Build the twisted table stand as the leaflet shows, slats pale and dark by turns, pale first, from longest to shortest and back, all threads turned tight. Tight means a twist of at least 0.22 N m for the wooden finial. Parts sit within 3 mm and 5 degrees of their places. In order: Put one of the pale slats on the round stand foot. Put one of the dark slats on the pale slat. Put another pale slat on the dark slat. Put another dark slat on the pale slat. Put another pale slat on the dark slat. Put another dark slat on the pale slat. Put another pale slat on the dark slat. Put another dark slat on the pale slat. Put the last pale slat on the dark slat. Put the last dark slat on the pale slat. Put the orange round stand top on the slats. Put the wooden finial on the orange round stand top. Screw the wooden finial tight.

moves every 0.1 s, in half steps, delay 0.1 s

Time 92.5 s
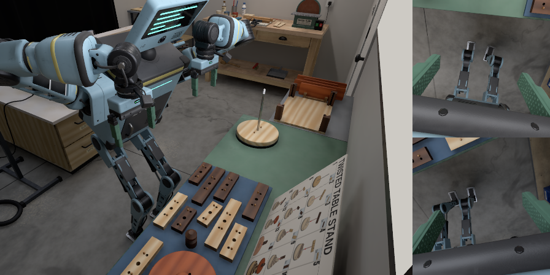C535 R454606403500600500442500418110e378555403 L503608488500600500442500418110e542568552

hold
R500494500 L500494500e504506495
R498482501e497480506 L498482501e512518484
R498468501499500498500e497462511 L498468501499500498500e512516477
R500454500e495450512 L498456501e508504477
R498444501e498444513 L498446501e503492480
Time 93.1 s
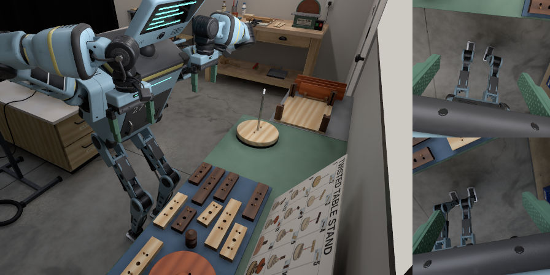C535 R454599404501600499442500418110e377548405 L503601488501600500442500419110e544570548

R498444501e498444513 L500444500e498484485
R500450500499500498500e497446511 L500450500499500498500e495478491
R501454502e497446511 L498454501e493472495
R498456501e497446511 L498456501e492470498
R498456501e499446510 L500456500e490470499
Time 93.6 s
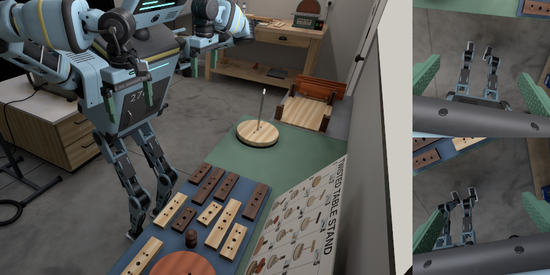C535 R454585404502600499442500418110e376533409 L502587489502600499442500419110e542563546

R500458500e500446512 L500458500e489470501
R500460500e500448512 L500460500e488472502
R500462500e502450512 L500462500e485476502
R502470499e506452510 L501470497501500502500e484482504
R503488498501500502500e510460506 L502488496e484488509
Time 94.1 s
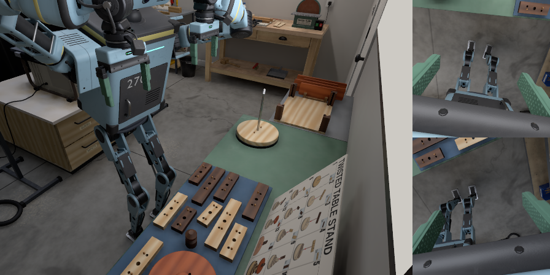C535 R454574404501600499442500418110e377519412 L502576488501600499442500419110e539556546

R507504496502500503500 L505502497501500502500e492500507
hold
hold
L498492501
L497496502500500500500
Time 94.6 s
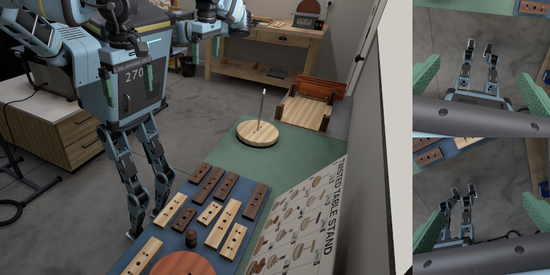C535 R455575403500600500442500418110e379517412 L503577488500600500442500419110e538557547

B500500501
L502498499 B501501509
B503502522
B505502538
B507503551
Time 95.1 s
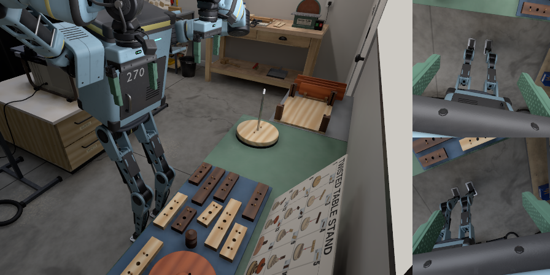C535 R463575406500600500447500415110e387517409 L506577493500600500447500415110e537557554

B509504561
B510505568
B510505572
B509506572
B509505569
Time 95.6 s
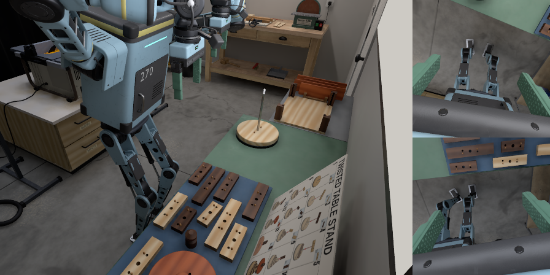C535 R498575420500600500470500404110e423517404 L518577515500600500470500405110e532557583

B508505562
B507504552
B506503540
B504501527
B501500512
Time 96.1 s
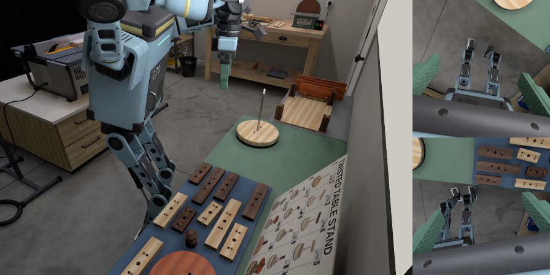C535 R520575436500600499488499401110e449517407 L522577533499600500488500401110e524557602

hold
hold
hold
hold
hold
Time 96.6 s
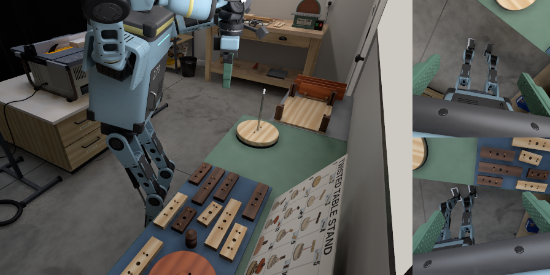C535 R520575436500600500488500401110e449517407 L522577533500600500488500401110e524557602

R500500496500502500500
R498498488499506498500
R496496477499510498500
R495494464498516497500
R492494449497524495500
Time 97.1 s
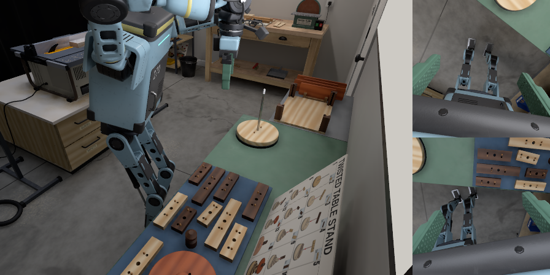C535 R519574431501600499481499402110e446517405 L522577533500600500488500401110e524557602

R487494436499530494500
R484496427499534494500
R479500418499538494500
R473504412501544493500
R468510408502548495500
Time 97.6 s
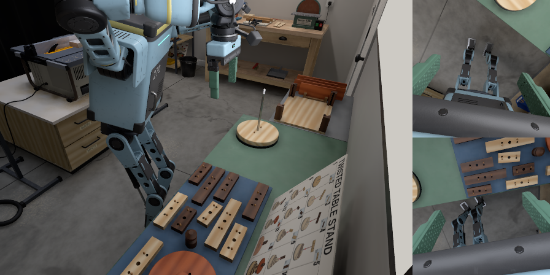C535 R514574411507600497449501414110e435523398 L522577533500600500488500401110e524557602

R464518403502550495500
R459528404502552496500
R457538407505554497500
R456550415506554499500
R457562423507554501500e463566471
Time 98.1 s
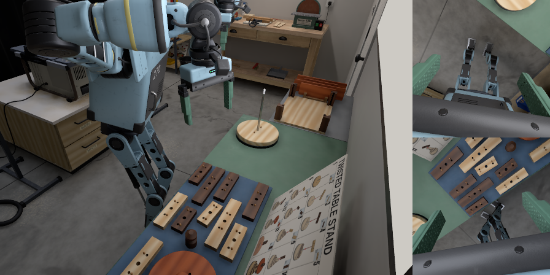C535 R503583386509600498415507448110e422536389 L522577533500600500488500401110e524557602

R461572435508552502500e471578468
R469582446509550504500e481580471
R479586459510548506500e489578476
R487592473509544508500e500580479
R498592488506540510500e515578482
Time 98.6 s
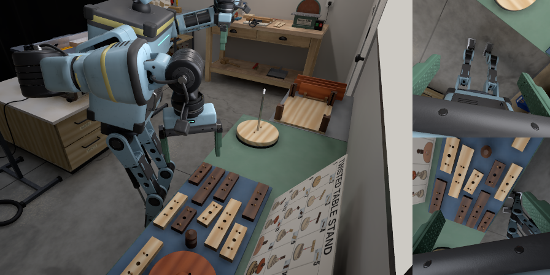C535 R496605373505600504400505492110e418557382 L522577533500600500488500401110e524557602

R508592498504538511500e526578485
R519588510504534511500e533574488
R527578519500528512500
R533574525498524513500
R539562528494522510500e551550501
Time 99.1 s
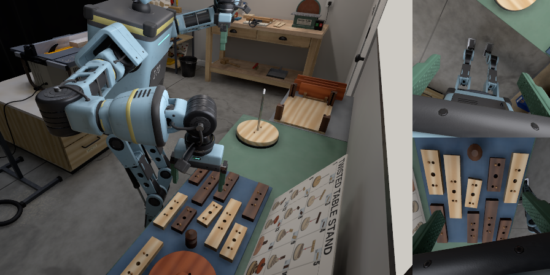C535 R502628376496600506403495522110e427576380 L522577533500600500488500401110e524557602

R544552533492520509500e558540504
R548538532488516507500e559528506
R547534533485514506500e560522508
R547524531484512504500e559518510
R545514527483510503500e553510512
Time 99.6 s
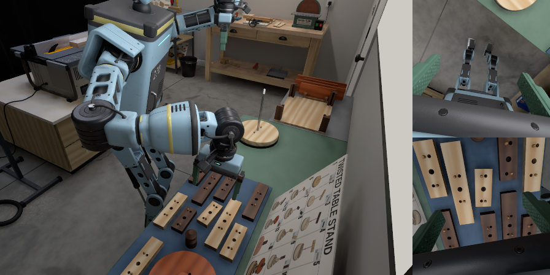C535 R515638385489599495408492537110e443584382 L522577533500600500488500401110e524557602

R542508525483508503500e551502513
R538506522484506500500e545500511
R533502518486506499500e538498511
R528498514487506498500e533498509
R525494511487504498500e528496509
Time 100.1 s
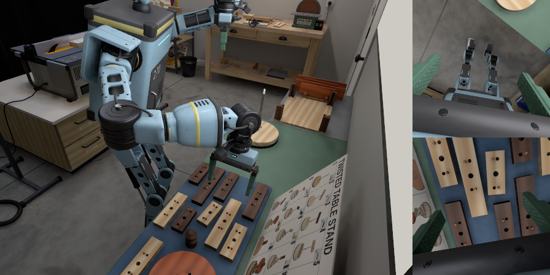C535 R525639390488598482410498544110e455584385 L522577533500600500488500401110e524557602

R517498509490502499500e523496508
R512496505495502498500e512498505
R506500503e508498502
hold
hold
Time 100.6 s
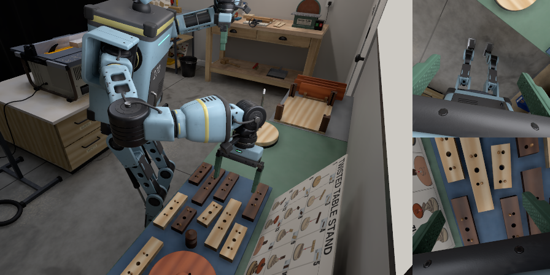C535 R527639392488597477411500546110e458584386 L522577533500600500488500401110e524557602

hold
hold
R500518500498500501481 L497504515e494492522
R500538500498500501460 L493508536e485482547
R500554500500500500460 L490514559e477478573
R499560498499500498460 L486518572e467476588
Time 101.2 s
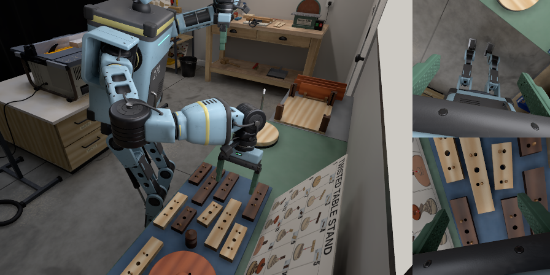C535 R527644392488596477411500546083e459586386 L521578538500600500488500401110e521554611

R497552499500500500471 L484520585500500500500e453474600
R500534500 L482518590e442474604
R500518500 L482520593500500500500e443496599
L483522592e449522589
R500500500 L486518584e451528576
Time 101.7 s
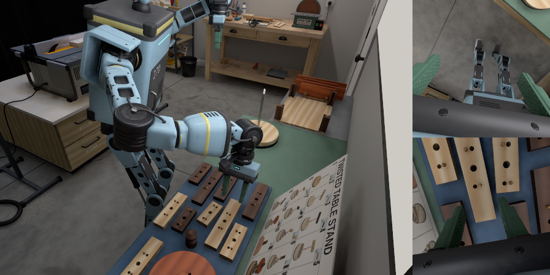C535 R527654391488597477411500546047e459589387 L516584562500600500488500401110e507552638

R501498502499500498500 L487514570e454520561
L489512550
L494508533
L497502515502500499500
L500502504
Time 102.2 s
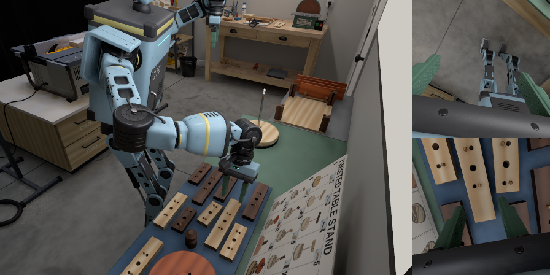C535 R527654392489596476411501546047e459588387 L513587577500600500488500401110e498556648

hold
hold
R503516501498500501496
R505534502
R504544502501498502500
